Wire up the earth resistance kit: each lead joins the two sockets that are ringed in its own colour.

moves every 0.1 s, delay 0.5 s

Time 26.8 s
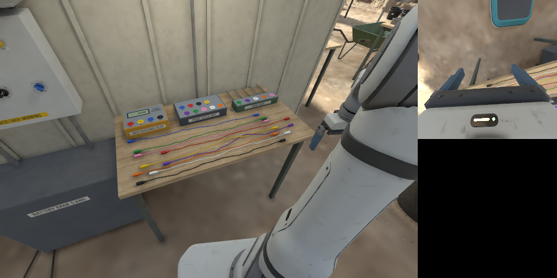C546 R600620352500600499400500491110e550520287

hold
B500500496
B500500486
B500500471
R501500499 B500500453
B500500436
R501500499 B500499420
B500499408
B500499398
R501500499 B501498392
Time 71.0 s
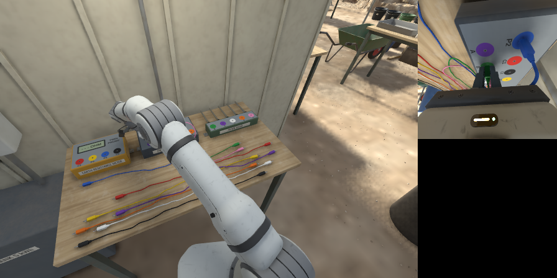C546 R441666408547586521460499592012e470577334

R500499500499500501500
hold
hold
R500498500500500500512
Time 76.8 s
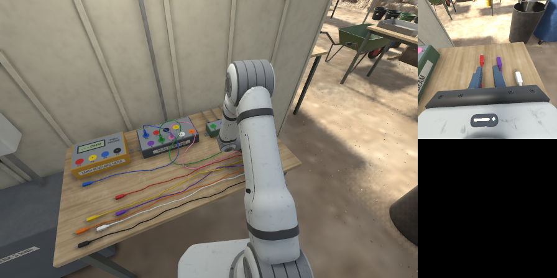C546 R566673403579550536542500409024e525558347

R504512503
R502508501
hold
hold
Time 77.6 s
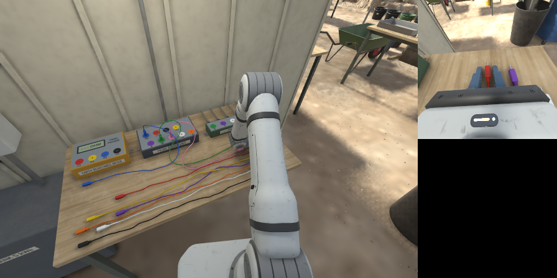C546 R578681413579550536541500409024e532568354

hold
R500502501500500501500
R500501501
R500496501
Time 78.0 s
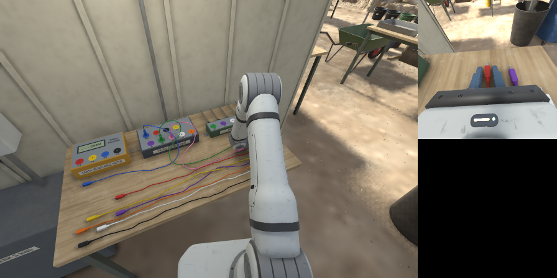C546 R578681413579549536541500409014e532568354

R500489501
R500474500500500501500
R500461499499500502500
R500452500497500505500
R500448501496500509500
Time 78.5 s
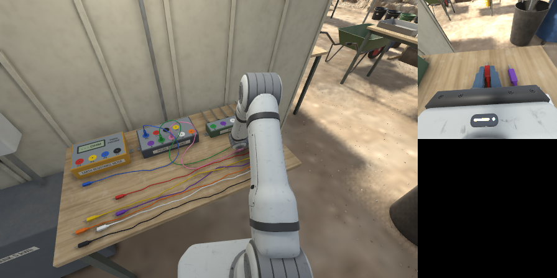C546 R578681413579550535541500409012e532567354

R498447501495500511500
R493448500495500512500
R483451501495500512500
R472456502495500512500
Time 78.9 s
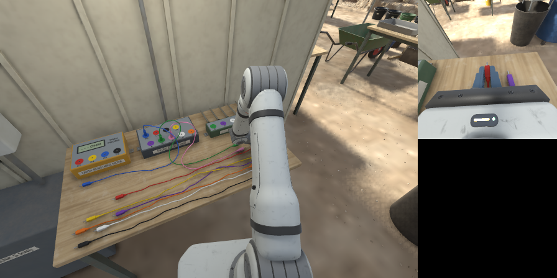C546 R578669413578552535541500409012e533555346

R460467503495500512500
R451478503494500512500
R446487504494500512500
R443492504494500513500
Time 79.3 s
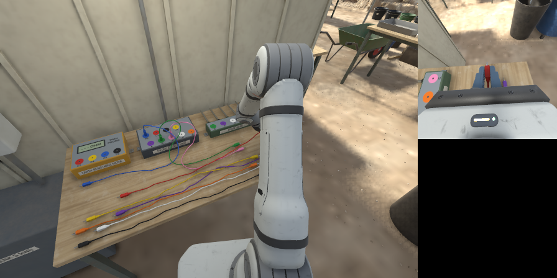C546 R576648413569566531541500409012e534539331

R442496503494500513500
R442497503494500513500
R443497503494500513500
R443496503494500513500
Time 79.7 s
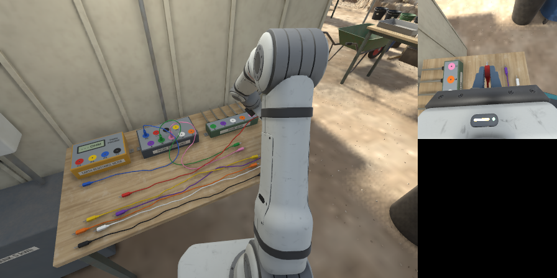C546 R559635414556579525541500409012e529535324

R443497503494500513500
R442497503494500513500
R442496503495501514500
R442496503495501514500
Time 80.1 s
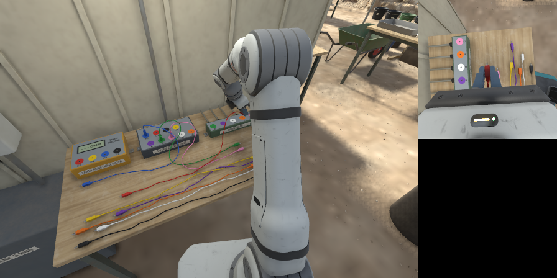C546 R535633416541589518541500409012e523536325

R443496503494500513500
R443497503494500513500
R442497503494500513500
R442496502495500513500
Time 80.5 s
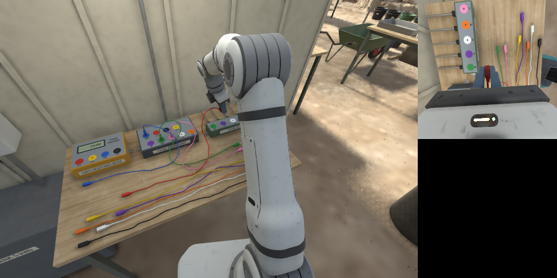C546 R514632417526596511541500409012e519538327

R442496503495500513500
R443496503494500513500
R443496503494500513500
R443497503495500513500
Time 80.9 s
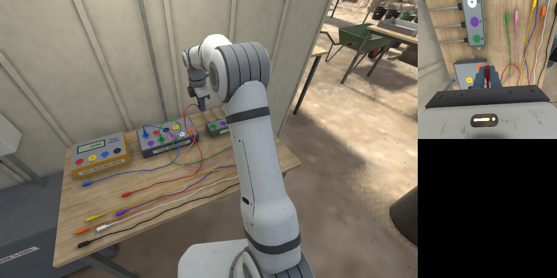C547 R487630418505600502540500408012e511545333

R443502503495501513500
R446510503494501513500
R458526502494500513500
R471540501495500513500
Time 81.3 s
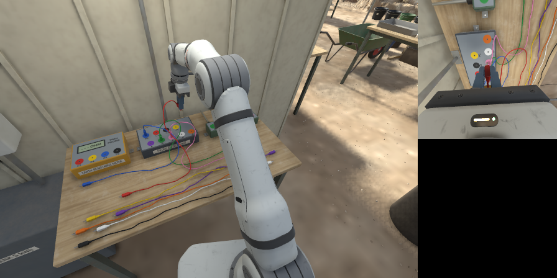C546 R462628419488599494541499409012e503555339

R486548501496500512500
R496550501496501510500
R501544500497501506500
R501534500499500503500
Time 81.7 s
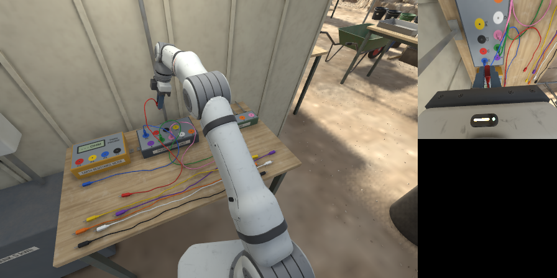C546 R439630421470594486540499408012e496568346

R501522500
R501513500
R501505500
R500501499
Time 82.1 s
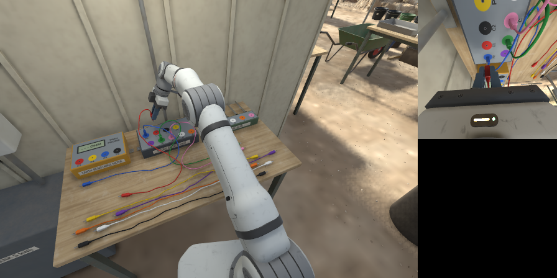C547 R434650421456587480540500408012e496576350

hold
hold
R500506499
R500512499
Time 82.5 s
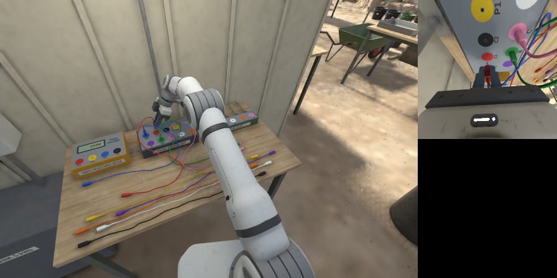C547 R434659421454587480540500408012e496579351

R498512498
R497506498
R498503498
R499504500
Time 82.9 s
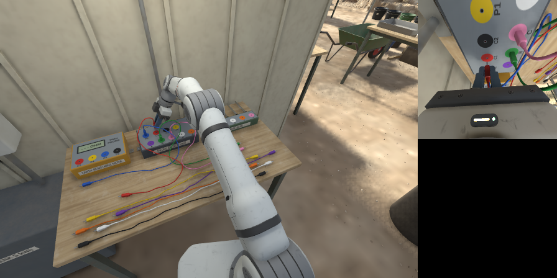C546 R434659421454587480540500408012e496579352

R500505500
R500506500
hold
hold
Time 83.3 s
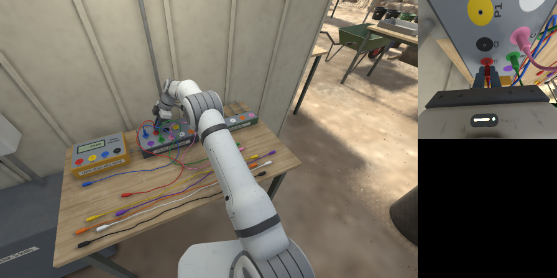C546 R433663420454587480540500408012e495581352

R500506500
R500509500
R500512500
R500514500
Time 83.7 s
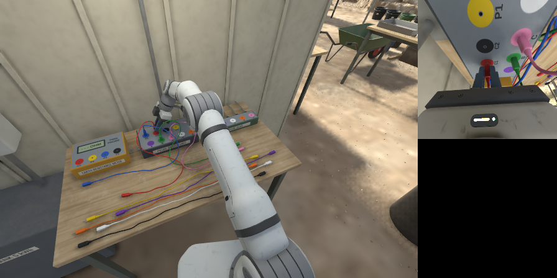C546 R433664420454587480540500408012e495581352

R500516500
R500515500
R500516500
R500515500
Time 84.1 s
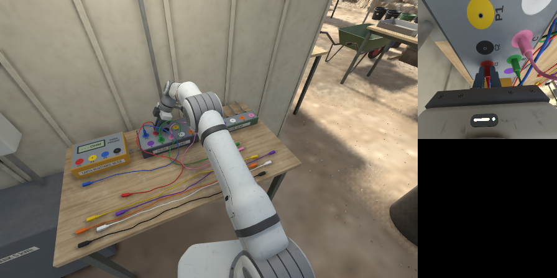C546 R433665421454586480540501408012e495583353

R500511500
R500506500
R500502500
R500499500
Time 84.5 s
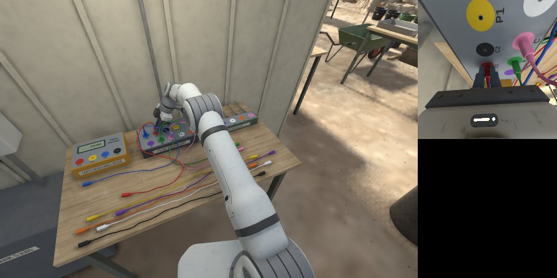C546 R433666421453586480540501408012e495584354

hold
hold
R500499500500500500512
hold
hold
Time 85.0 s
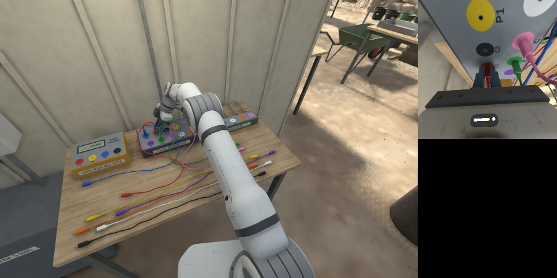C546 R433666420454586480540500408012e495583353

hold
hold
hold
R501497500
R502492500
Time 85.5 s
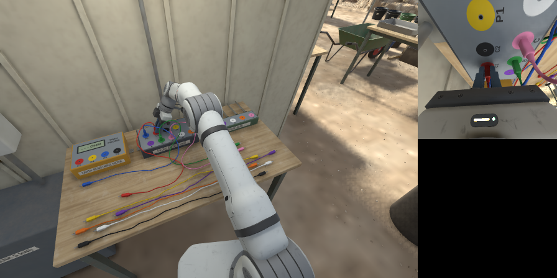C546 R433666420455587480540500408020e495583352

R505481501
R508468503
R511457505501500498500
R512451505502500496500
R515449504503500492500
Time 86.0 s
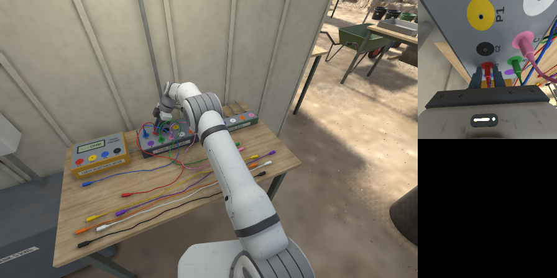C546 R433665420454587480540500408024e496582352

R519449503505499489500
R527454500506499487500
R537461496507499486500
R547472492507500486500
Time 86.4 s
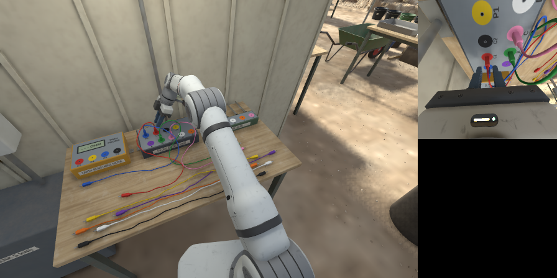C546 R437651422456588481540500408024e498574350

R553484489507500485500
R555494487506500485500
R556501486506499485500
R557504485507499485500
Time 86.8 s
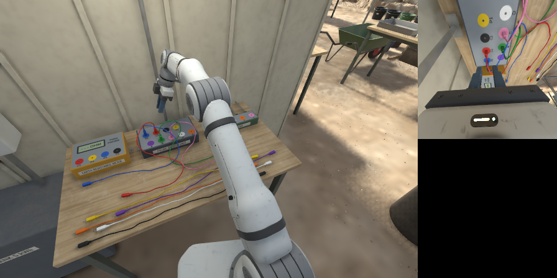C546 R447631423470595487541501409024e501562344

R556505484507499485500
R556504484507500485500
R556505484506500485500
R556505484506500485500
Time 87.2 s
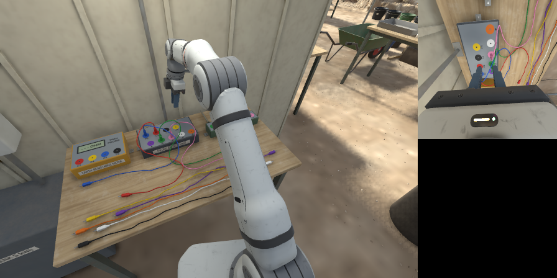C546 R468625418490599497541501409024e508547334

R556505484507500485500
R556505484507499485500
R556505484507499485500
R556505484507500485500
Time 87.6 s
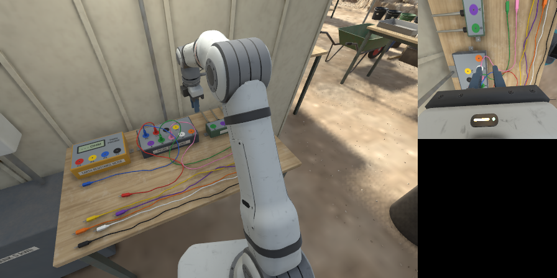C546 R492627412511599507542502409024e514537324

R556505484507500485500
R555506484506500485500
R555508485506500486500
R552515486507500486500
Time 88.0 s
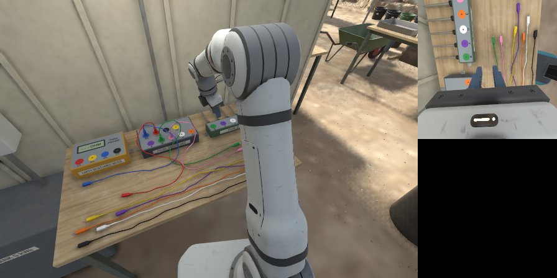C546 R515629405531593517544501410024e520530316

R548524487507500485500
R538535490506500485500
R528544494506500486500
R517550497506500486500
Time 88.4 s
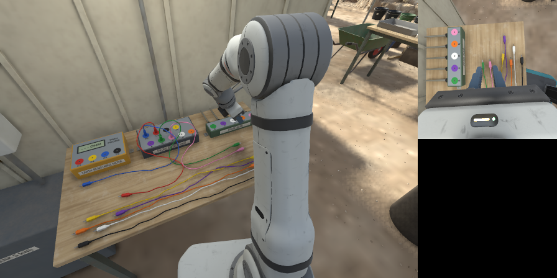C546 R538631398550583525544501410024e525527311

R509552499506500486500
R503550501506499488500
R502545501505499492500
R502535500503500495500
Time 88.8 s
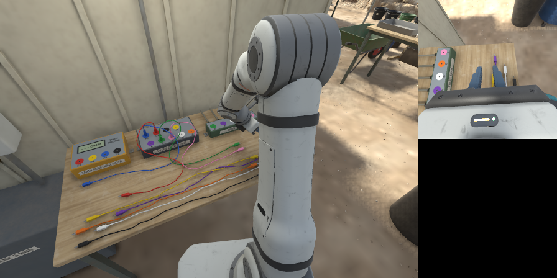C546 R556642394565569533545500411024e526531319

R501522500
R500511500
hold
hold
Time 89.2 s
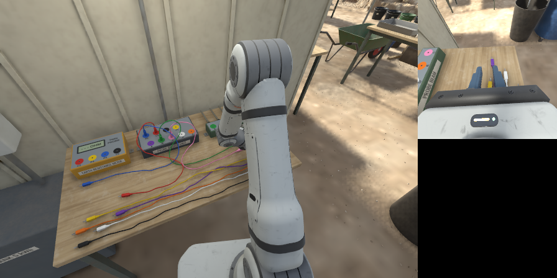C547 R560663393575553539546500411024e521548338

R500500500
hold
hold
R508502502
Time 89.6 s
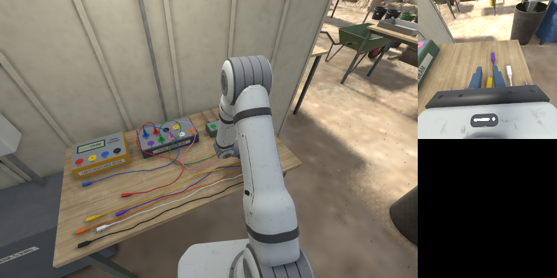C546 R560671394577550540546500411024e520554343

R518504504
R531507507
R538508509
R536510509
R529511507
R519513505
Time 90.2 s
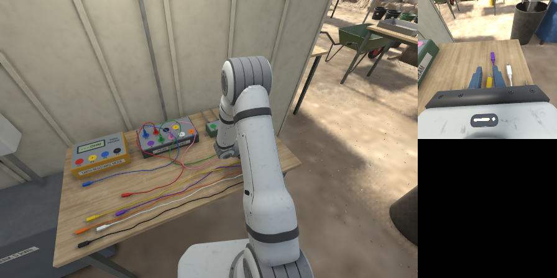C546 R562672394577550540546500411024e522554344

R511514503
R505512501
R502508501
hold
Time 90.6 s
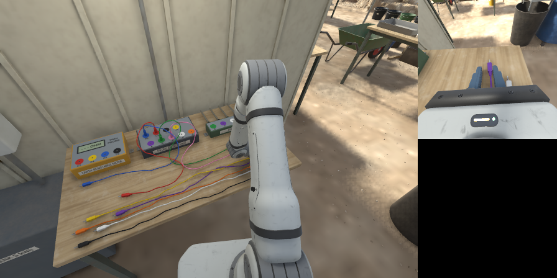C546 R575675397577550539546500411024e530557347

hold
R500501500500500500476
hold
hold
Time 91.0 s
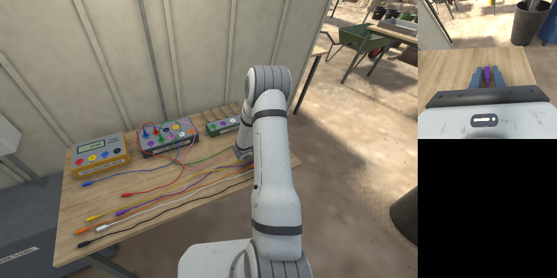C546 R581681399577550539546500411024e535563351

hold
hold
hold
hold
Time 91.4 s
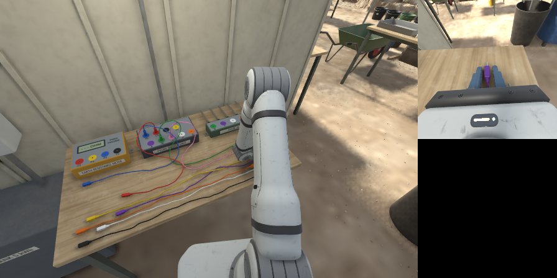C546 R581681399577550539545500411015e535563351

R500497501
R500489501
R500475501499500502500
R500462500498500504500
R497454502495501511500
R493454505491501518500
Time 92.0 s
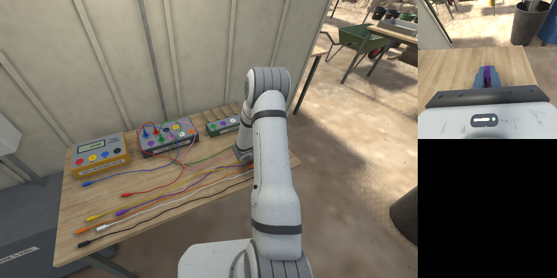C546 R581681399577550540546500411012e535562351

R484460512490501521500
R476469518490501522500
R470478523491500521500
R468485525491500521500
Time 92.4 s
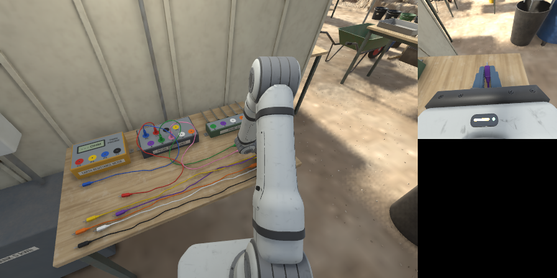C546 R580668399574557537545500411012e536549341

R464491526490500522500
R460494529488500524500
R456495530488501526500
R454495531487501527500
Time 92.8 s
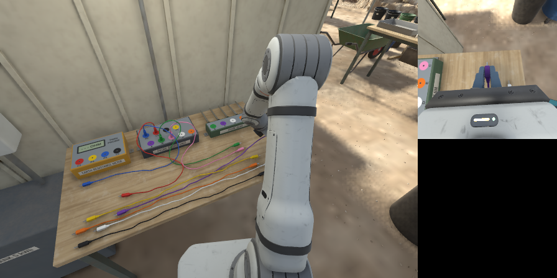C546 R572654406553580526544501410012e537537328

R453495531487500528500
R453495531487500528500
R453496530487501528500
R454498529487501527500
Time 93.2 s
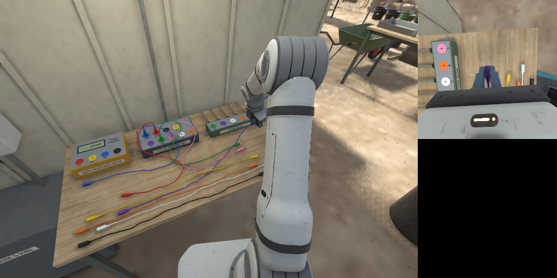C546 R556650418524596512542501409012e537542333

R456506528488501526500
R461515525489501523500
R475526514492500516500
R489531504495500508500
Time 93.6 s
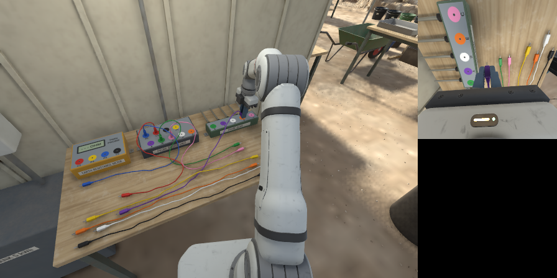C546 R536647431486599494541501409012e539557347

R498524499
R500514499
R500506499500500500500
hold
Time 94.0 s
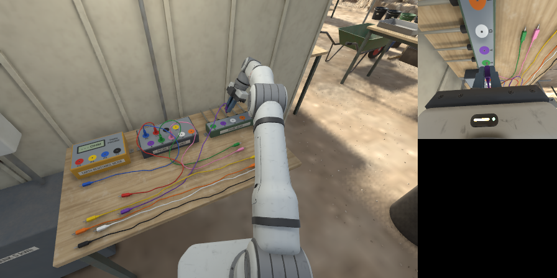C547 R522651441458589482540501408012e540578359

hold
hold
hold
hold
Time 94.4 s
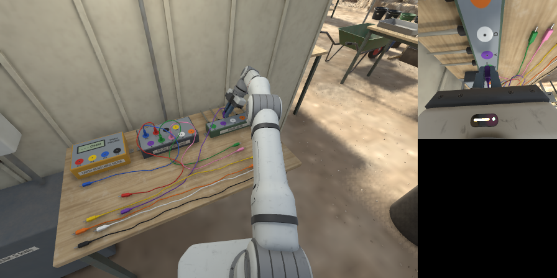C546 R520659441454587480540500408012e541589362

hold
R501501499
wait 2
R500499500
hold
R500503500
R500510500
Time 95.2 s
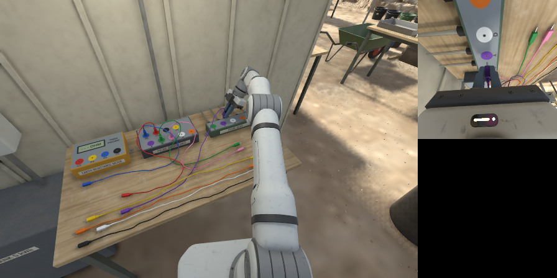C546 R521660441454587480540500408012e541589362

R500514500
R500511500
R499506500
R497504499
R496504498
R498503499
